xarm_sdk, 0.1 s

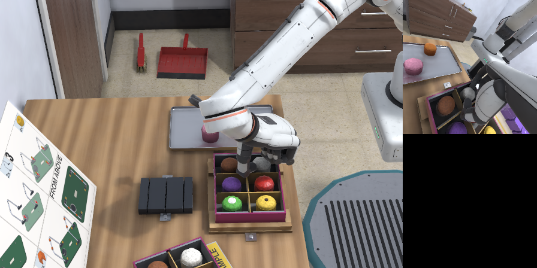R 491 260 41, 0 -6 -100, -79 -61 4, 20, tips 24 37 155, 24 94 157, 9 63 96, -14 58 85, -30 57 77. Camera 620 1340 1051, 1 -76 -64, -100 1 -2
arm.set_servo_cartesian([491.1, 260.3, 41.0, 177.9, -2.8, -52.4])
arm.set_gripper_position(124)
arm.move_thumb(24.0, 37.1, 155.1)
arm.move_index(24.0, 94.0, 156.9)
arm.move_middle(9.2, 62.6, 96.3)
arm.move_ring(-14.0, 58.5, 85.0)
arm.move_little(-30.4, 56.9, 77.0)

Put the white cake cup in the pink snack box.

arm.set_servo_cartesian([491.2, 260.4, 40.5, 177.9, -2.8, -52.4])
arm.set_gripper_position(116)
arm.move_thumb(24.0, 37.1, 155.0)
arm.move_middle(9.2, 62.5, 95.7)
arm.move_ring(-14.1, 58.5, 85.5)
arm.move_little(-30.1, 57.3, 76.7)
